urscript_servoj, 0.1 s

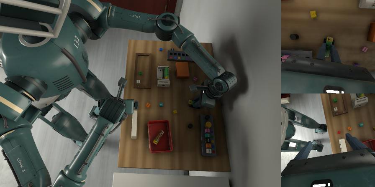R joints 81 33 -73 121 104 -78 152, 312 1 122, -20 45 -87, 91 42 1, 110. L joints 90 19 -100 45 106 -93 38, 583 191 26, -21 -6 -98, -23 97 -1, 17. Torso joints 307. Base. Camera 513 -245 841, -19 40 -90, 89 46 2
servoj([1.4213, 0.5803, -1.2686, 2.1136, 1.8114, -1.3568, 2.6593]) # right
rq_move(0) # right
servoj([1.5779, 0.3364, -1.7424, 0.7844, 1.8419, -1.6254, 0.6700]) # left
rq_move(216) # left
set_torso([0.307])
set_base([0.000, 0.000, 0.0000])

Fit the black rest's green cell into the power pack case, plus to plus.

servoj([1.6146, 0.3511, -1.7250, 0.8094, 1.8450, -1.6645, 0.6869]) # left
rq_move(255) # left
